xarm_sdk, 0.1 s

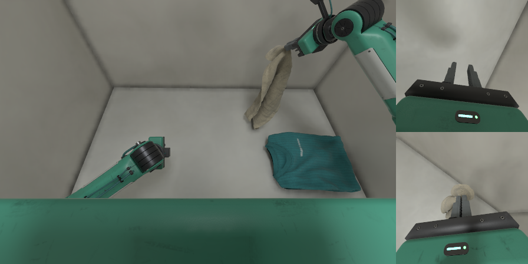R 700 -324 1297, 67 23 -70, 61 -71 35, 3. L 437 144 1011, 53 1 -85, 85 0 53, 28. Base. Head 0 57. Camera 124 -2 1638, 54 0 -84, 0 -100 0
right.set_servo_cartesian([700.3, -323.8, 1296.7, 153.7, -38.4, 57.7])
right.set_gripper_position(21)
left.set_servo_cartesian([437.4, 144.4, 1010.8, 148.3, -0.2, 90.3])
left.set_gripper_position(219)
base.move(0.0, 0.0, 0.0)
head.move(-0.1, 57.3)

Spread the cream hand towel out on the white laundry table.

right.set_servo_cartesian([696.0, -295.3, 1322.6, 152.1, -40.0, 59.9])
right.set_gripper_position(20)
left.set_servo_cartesian([437.5, 144.6, 1010.7, 148.3, -0.2, 90.3])
base.move(0.1, 0.0, 0.0)
head.move(-0.2, 57.3)
